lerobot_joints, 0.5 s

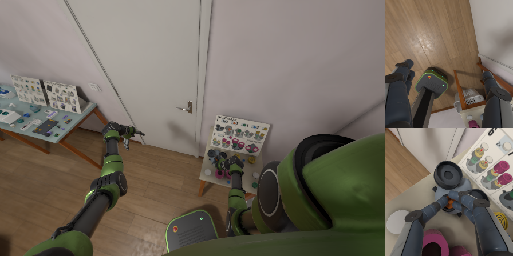R joints 33 -10 84 40 -76 11, 460 -335 880, 67 -9 -73, 25 -91 34, 3, tips 0 -10 145, 12 8 146, -12 13 146. L joints 6 35 55 38 -71 110, 716 222 1031, 5 0 -100, 55 -84 3, 126, tips 0 75 145, 12 -74 147, -12 -74 147. Torso joints 834. Base. Camera 105 -22 1833, 59 -19 -79, -30 -95 0
{"right_j1.pos": 32.7, "right_j2.pos": -9.8, "right_j3.pos": 83.7, "right_j4.pos": 40.0, "right_j5.pos": -76.1, "right_j6.pos": 11.0, "right_grip.pos": 3, "right_thumb_x.pos": 0.0, "right_thumb_y.pos": -10.0, "right_thumb_z.pos": 144.6, "right_index_x.pos": 11.5, "right_index_y.pos": 8.0, "right_index_z.pos": 146.5, "right_middle_x.pos": -11.5, "right_middle_y.pos": 13.0, "right_middle_z.pos": 146.5, "left_j1.pos": 5.9, "left_j2.pos": 34.9, "left_j3.pos": 55.3, "left_j4.pos": 37.6, "left_j5.pos": -70.8, "left_j6.pos": 109.9, "left_grip.pos": 100, "left_thumb_x.pos": 0.0, "left_thumb_y.pos": 75.2, "left_thumb_z.pos": 145.4, "left_index_x.pos": 11.5, "left_index_y.pos": -74.1, "left_index_z.pos": 146.5, "left_middle_x.pos": -11.5, "left_middle_y.pos": -74.1, "left_middle_z.pos": 146.5, "t1.pos": 833.5, "forward.pos": 0.0, "left.pos": 0.0, "turn_left.pos": 0.0}

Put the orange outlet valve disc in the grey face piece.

{"right_j1.pos": 32.7, "right_j2.pos": -9.8, "right_j3.pos": 83.7, "right_j4.pos": 39.8, "right_j5.pos": -76.1, "right_j6.pos": 11.1, "right_grip.pos": 9, "right_thumb_x.pos": 0.0, "right_thumb_y.pos": -14.8, "right_thumb_z.pos": 145.5, "right_index_x.pos": 11.5, "right_index_y.pos": 13.1, "right_index_z.pos": 146.5, "right_middle_x.pos": -11.5, "right_middle_y.pos": 14.2, "right_middle_z.pos": 146.5, "left_j1.pos": 5.9, "left_j2.pos": 35.0, "left_j3.pos": 55.1, "left_j4.pos": 37.6, "left_j5.pos": -70.8, "left_j6.pos": 109.9, "left_grip.pos": 100, "left_thumb_x.pos": 0.0, "left_thumb_y.pos": 75.2, "left_thumb_z.pos": 145.4, "left_index_x.pos": 11.5, "left_index_y.pos": -74.1, "left_index_z.pos": 146.5, "left_middle_x.pos": -11.5, "left_middle_y.pos": -74.1, "left_middle_z.pos": 146.5, "t1.pos": 833.2, "forward.pos": 0.0, "left.pos": 0.0, "turn_left.pos": 0.0}
